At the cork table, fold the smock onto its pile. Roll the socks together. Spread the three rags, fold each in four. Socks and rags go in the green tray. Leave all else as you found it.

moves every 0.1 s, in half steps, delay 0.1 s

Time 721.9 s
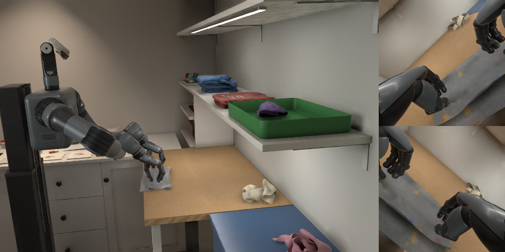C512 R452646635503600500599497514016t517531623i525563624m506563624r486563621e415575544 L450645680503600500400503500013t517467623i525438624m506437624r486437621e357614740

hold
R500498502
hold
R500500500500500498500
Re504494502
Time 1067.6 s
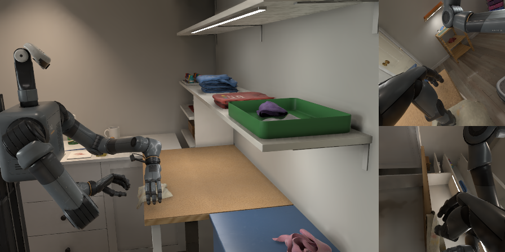C512 R420652615588547504524448582018t516529624i525564624m506564625r486564621e403625511 L452648586501599489488511599080t517502624i528406625m506405625r483405621e380611666

L504500500
L510500501
L514500501
L518500501
L520500501
L520500501500498500500
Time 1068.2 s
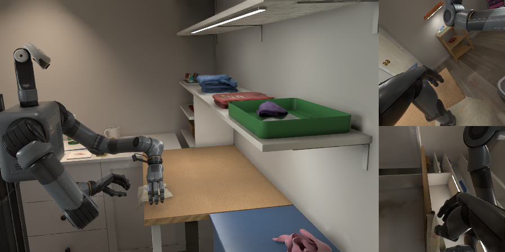C512 R420652615588547504524448582018t516529624i525564624m506564625r486564621e403625511 L455648586501599489488511599080t517502624i528406625m506405625r483405621e382611665

L520500501
L520500499
L520500501
L520500501
L522500501
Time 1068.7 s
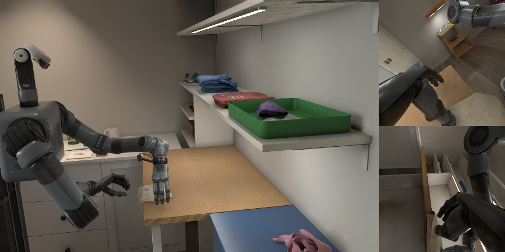C512 R420652615588547504524448582018t516529624i525564624m506564625r486564621e403625511 L460648586501599489488511599080t517502624i528406625m506405625r483405621e385610663

L520500501
L520500501
L520500501
L520502503
L520502501
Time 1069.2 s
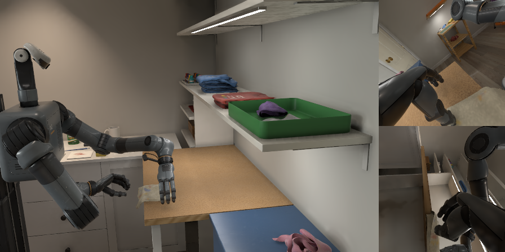C512 R420652615588547504524448582018t516529624i525564624m506564625r486564621e403625511 L466648586501599489488511599080t517502624i528406625m506405625r483405621e389609660

L516500501
L510500501
L506500500
hold
hold
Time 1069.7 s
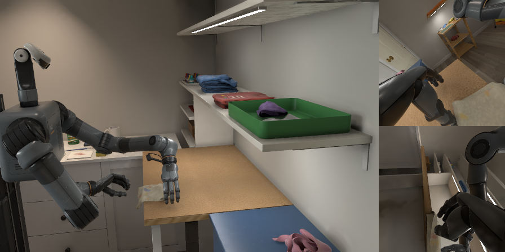C512 R420652615588547504524448582018t516529624i525564624m506564625r486564621e403625511 L470648587501599489488511599080t517502624i528406625m506405625r483405621e392608659

hold
L502496502
L504494502
L508492505
L508492507
L507492509
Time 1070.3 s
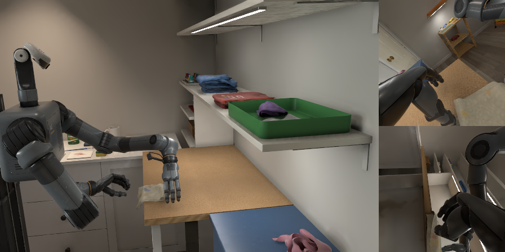C512 R420652615588547504524448582018t516529624i525564624m506564625r486564621e403625511 L471647587501599489487511599080t517502624i528406625m506405625r483405621e392607658

L505496510502500498500
L503500514
L501502516500500500500
L499506512
L499508508
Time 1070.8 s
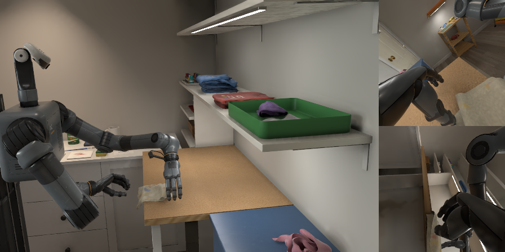C512 R420652615588547504524448582018t516529624i525564624m506564625r486564621e403625511 L472646591502599490488510599080t517502624i528406625m506405625r483405621e393606660

L500510504
L500508500
hold
L500500500
hold
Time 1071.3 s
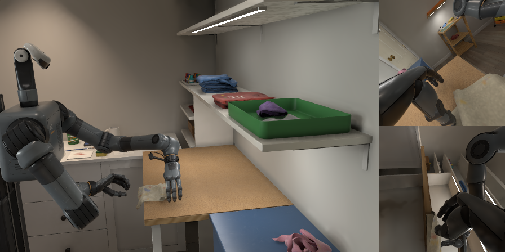C512 R420652615588547504524448582018t516529624i525564624m506564625r486564621e403625511 L472648592502599490488510599080t517502624i528406625m506405625r483405621e392607660

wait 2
L500502500
L500504500
L500504498
L500504498
L500504500
hold
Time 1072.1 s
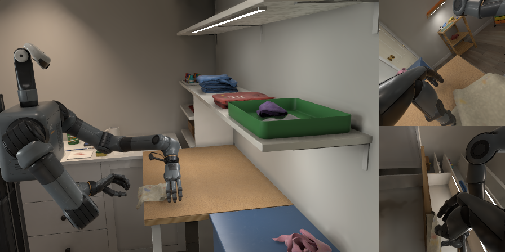C512 R420652615588547504524448582018t516529624i525564624m506564625r486564621e403625511 L472649592502599490488510599080t517502624i528406625m506405625r483405621e392607659

hold
hold
L498502500
hold
L500504498
hold
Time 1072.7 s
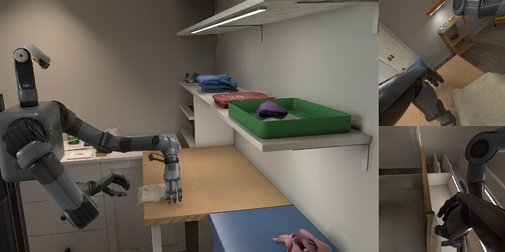C512 R420652615588547504524448582018t516529624i525564624m506564625r486564621e403625511 L472650592502599490488510599080t517502624i528406625m506405625r483405621e392607659

L500504500
Lt500499499
hold
L500504500t500498499
Lt500498500
hold
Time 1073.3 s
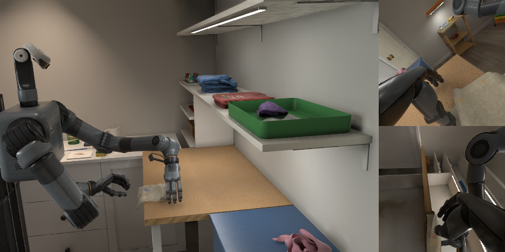C512 R420652615588547504524448582018t516529624i525564624m506564625r486564621e403625511 L472650592502600490488510599081t517503623i528406625m506405625r483405621e392607659

hold
Lt500498501
L496504496
L495504492t500497501
L493502489
L493502489
L493504489t502495501
L493504489
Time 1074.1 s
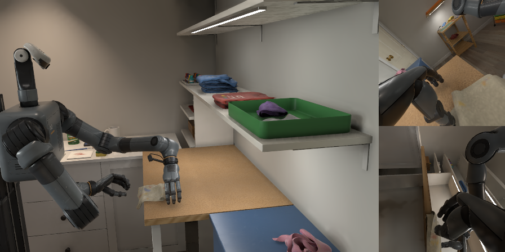C512 R420652615588547504524448582018t516529624i525564624m506564625r486564621e404625511 L471650590502600491488510599081t515503623i528406625m506405625r483405621e392608659

L493502489t503495501
L493504491t503495501
L494504494t503495501
hold
hold
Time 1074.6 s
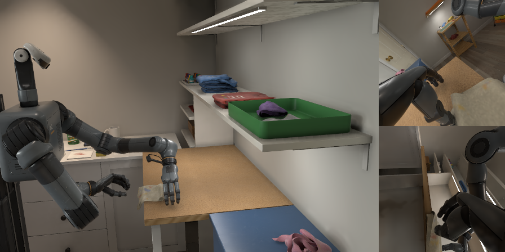C512 R420652615588547504524448582018t516529624i525564624m506564625r486564621e403625511 L470650588502600491488509599080t516501624i528406625m506405625r483405621e391608659

L500492500t502496500i500503500m500503500r500503500
L498484500t501491500i499508500m500509500r501509500
L498474502500492500500t500490500i499511500m500512500r501512500
L496468504500484500500t499490500i499511500m500512500r501512500
L494472506502476502500t499490500i499511500m500512500r501512500
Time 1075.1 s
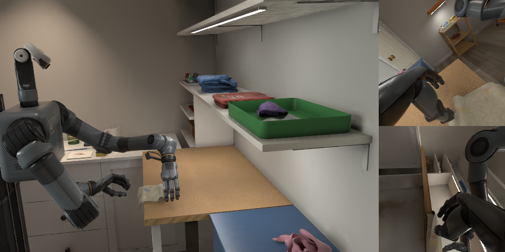C512 R420652615588547504524448582018t516529624i525564624m506564625r486564621e403625511 L470646588502600491484509598061t517492624i527415625m506415625r484415621e391608660

L493482510504470502500t500491500i499511500m500511500r501510500
L495490510502468502500t500492500i500505500m500505500r500505500
L493492508502468502500t500498500i500504500m500503500r500503500
L493494510504468502500t500497500
L493496508504468502500t500498499i500504499m500502499
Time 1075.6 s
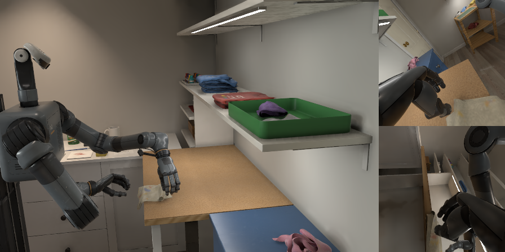C512 R420652615588547504524448582018t516529624i525564624m506564625r486564621e403625511 L468642590502600493459507591039t517481624i526425625m506426625r485425621e385609664

L493496508504468502500t500498500i500501500m500501500
L493498508504468502500
L493500508504468502500
L494500506504468504500
L494500504504470504500
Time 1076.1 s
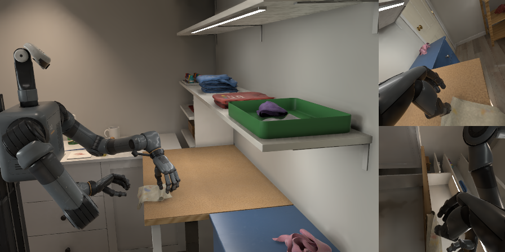C512 R420652615588547504524448582018t516529624i525564624m506564625r486564621e404625511 L466641593501600497431502572036t517480624i526427625m506427625r485426621e380612665

L494502506504470504500
L494500506504468504500
L494500506504468504500
L494502504504468504500
L494502504504468506500
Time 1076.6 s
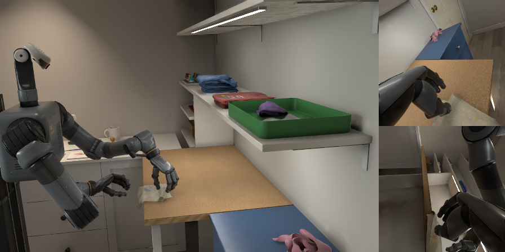C512 R420652615588547504524448582018t516529624i525564624m506564625r486564621e403625511 L464641595497600500412497548036t517480624i526427625m506427625r485426621e378615663

L496502506504468506500
L496502506504468504500
L494504504504470504500
L494508504502470504500
L496522504502474504500
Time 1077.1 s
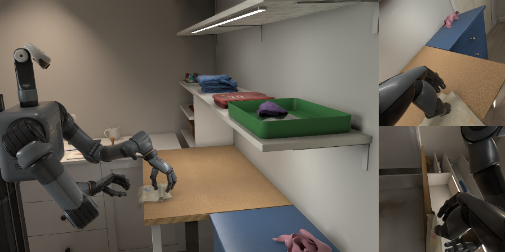C512 R420652615588547504524448582018t516529624i525564624m506564625r486564621e403625511 L463642596492600501403492522036t517479624i526427625m506427625r485426621e378619658

L498534504502480504500
L500532502500488502500
L500524500500494502500
L498514500
L498504500500498500500
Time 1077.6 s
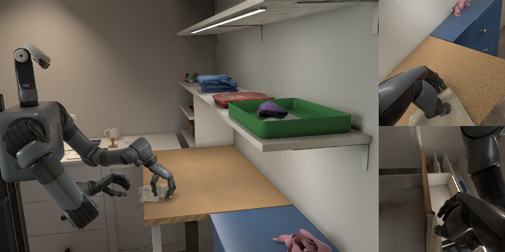C512 R420652615588547504524448582018t516529624i525564624m506564625r486564621e403625511 L463649597489599499401489506036t517480624i526427625m506427625r485426621e376621655

L500500500
hold
hold
Lt500496500i500504500m500503500r500503500
Lt500494500i499506500m500505500r500505500
Lm500505500r500505500
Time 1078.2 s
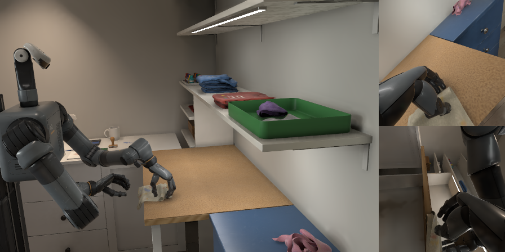C512 R420652615588547504524448582018t516529624i525564624m506564625r486564621e403625511 L462649597489599499401489505032t517478624i526429625m506428625r485428621e376622655

Lt500495500i499506500m500505500r500505500
Lt500495500i499506500m500505500r500505500
Lt500495500i499506500m500505500r500505500
Lt500495500i499506500m500505500r500505500
Lt500495500i499506500m500505500r500505500
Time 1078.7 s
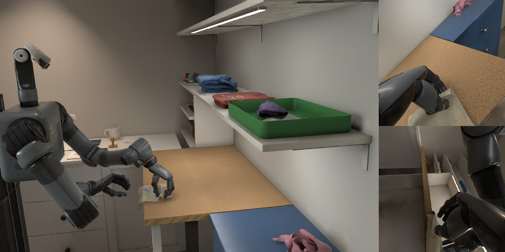C512 R420652615588547504524448582018t516529624i525564624m506564625r486564621e403625511 L462649597489599499401489505016t517470624i525438625m506436625r486436621e376622655

Lt500495500i499507500m500505500r500505500
Lt500494500i499507500m500505500r500505500
Lt500494499i499508499m500506499r500506500
Lt500494499i499509498m500506500r500506500
Lt500494499m500505500r501506500
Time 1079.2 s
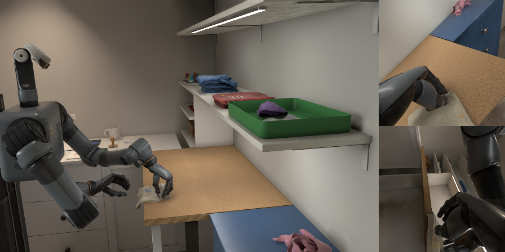C512 R420652615588547504524448582018t516529624i525564624m506564625r486564621e403625511 L462649597489599499401489505001t517463624i524447626m506444625r487444621e376622655

Lt500499499m500505500r501506500
Li500503499m500506499r501506500
Lt501492498i500506498m500503499
Lt502479493i499511495m500504497
Lt504468487i499517492m500507495
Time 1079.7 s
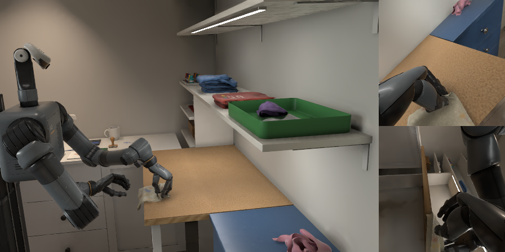C512 R420652615588547504524448582018t516529624i525564624m506564625r486564621e403625511 L462649597489599499401489505000t517465624i524449625m506449625r487452621e376622655

Lt504466484i498520490m500509494
hold
hold
L502498502i498521490
L504496504
